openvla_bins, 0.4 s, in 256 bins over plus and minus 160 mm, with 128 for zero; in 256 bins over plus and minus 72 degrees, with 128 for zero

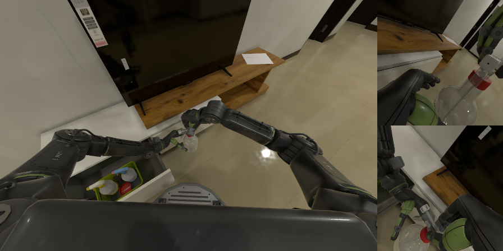R 2 15 628, 0 56 83, -74 -56 38, 11, tips 23 29 124, 16 58 126, 4 53 125, -12 55 121, -28 50 110. L -11 82 732, 94 27 23, -9 82 -57, 96, tips 17 16 122, 21 -104 125, 4 -105 125, -12 -105 122, -28 -103 103. Base. Camera 1138, 0 -57 -82

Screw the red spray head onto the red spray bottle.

133 128 128 128 130 131 0 125 127 128 128 128 128 128 127 127 128 128 128 128 128 128 70 122 121 128 119 115 255 128 127 128 128 128 128 128 128 128 128 128 128 128 128 128 128 128 128
